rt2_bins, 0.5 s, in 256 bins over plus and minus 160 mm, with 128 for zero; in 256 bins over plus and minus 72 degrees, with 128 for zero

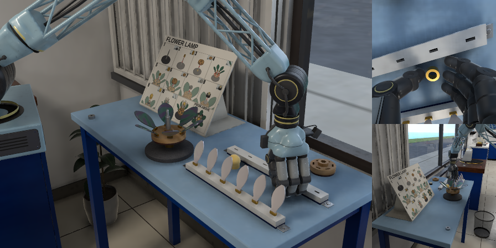R 733 -349 23, 0 0 -100, -12 -99 0, 34, tips 0 -30 176, 30 28 178, 0 28 178, -30 28 178. Base. Camera 133 -1178 640, 34 85 -40, 92 -38 -3

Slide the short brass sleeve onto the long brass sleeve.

0 128 127 128 128 128 128 238 128 132 128 128 124 128 128 124 128 128 123 128 128 128 128
